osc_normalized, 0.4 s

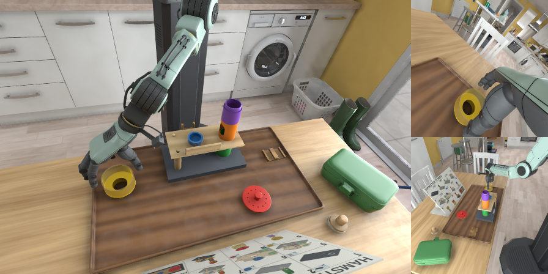R 333 -554 94, 0 0 -100, -25 -97 0, 108, tips 19 -7 149, 31 119 150, 8 120 150, -13 49 80. Base. Camera 748 -624 659, -49 48 -73, 63 77 9

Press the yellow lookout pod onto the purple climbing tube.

[-0.004, 0.000, -0.156, 0.000, 0.000, 0.000, -0.68, 0.000, 0.042, 0.000, 0.000, -0.037, 0.000, 0.000, -0.049, 0.000, 0.000, 0.000, 0.000, 0.000, 0.000, 0.000]
